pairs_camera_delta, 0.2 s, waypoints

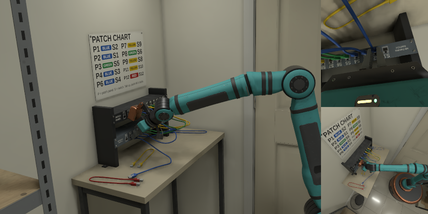R -122 137 1544, -62 56 55, -52 23 -82, 13. Camera 599, -6 -97 -23

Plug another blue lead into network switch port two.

position x=-6 y=+0 z=+4 grip=-13
